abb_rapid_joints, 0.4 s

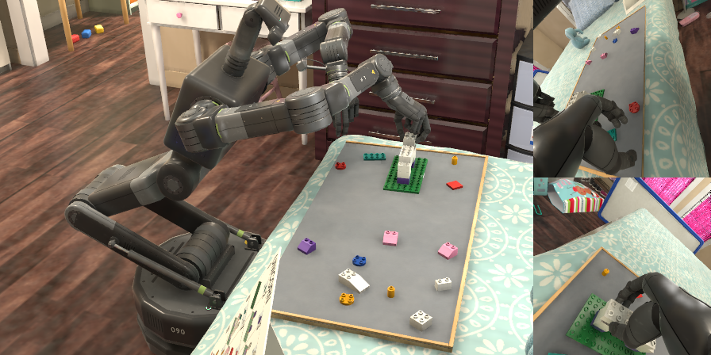R joints 132 8 -96 84 73 -79 78, 639 59 108, -1 1 -100, 100 3 -1, 25, tips 16 26 124, 24 66 125, 7 66 125, -10 43 56, -22 42 51. L joints 135 57 -92 137 95 -58 23, 422 97 95, 0 0 -100, -50 87 0, 43, tips 15 -17 124, 23 -75 125, 7 -76 125, -10 -40 66, -21 -39 60. Torso joints 50. Base. Camera 906 -1732 1000, -32 81 -49, 94 34 -5
T_ROB_R: MoveAbsJ [132.5,8.0,-95.6,84.0,72.9,-79.1,77.5], vmax, fine, tool0;
T_ROB_R: g_MoveTo 25.0;
T_ROB_R: Set_thumb [16.1,25.7,124.3];
T_ROB_R: Set_index [23.5,65.6,125.3];
T_ROB_R: Set_middle [7.3,65.9,124.8];
T_ROB_R: Set_ring [-9.8,43.0,55.8];
T_ROB_R: Set_little [-22.0,41.6,50.6];
T_ROB_L: MoveAbsJ [135.4,57.1,-92.4,136.6,95.3,-57.7,23.1], vmax, fine, tool0;
T_ROB_L: g_MoveTo 43.4;
T_ROB_L: Set_thumb [15.0,-17.4,124.2];
T_ROB_L: Set_index [23.2,-75.3,125.1];
T_ROB_L: Set_middle [6.6,-76.3,124.7];
T_ROB_L: Set_ring [-10.1,-39.8,66.1];
T_ROB_L: Set_little [-21.3,-39.2,59.8];
Set_torso [49.8];
Set_base [0.0,0.0,0.0];

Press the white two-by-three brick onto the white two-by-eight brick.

T_ROB_R: MoveAbsJ [132.4,8.4,-95.6,84.4,72.8,-79.0,77.4], vmax, fine, tool0;
T_ROB_R: g_MoveTo 10.2;
T_ROB_R: Set_thumb [20.9,67.1,105.1];
T_ROB_R: Set_index [20.4,42.8,116.5];
T_ROB_R: Set_middle [5.5,45.8,115.8];
T_ROB_R: Set_ring [-9.9,42.3,55.9];
T_ROB_R: Set_little [-21.4,40.8,51.5];
T_ROB_L: g_MoveTo 43.3;
T_ROB_L: Set_thumb [15.1,-16.9,124.2];
T_ROB_L: Set_index [23.2,-75.6,125.1];
T_ROB_L: Set_middle [6.6,-76.1,124.6];
T_ROB_L: Set_little [-21.0,-39.3,59.8];
Set_base [-0.1,0.1,0.0];
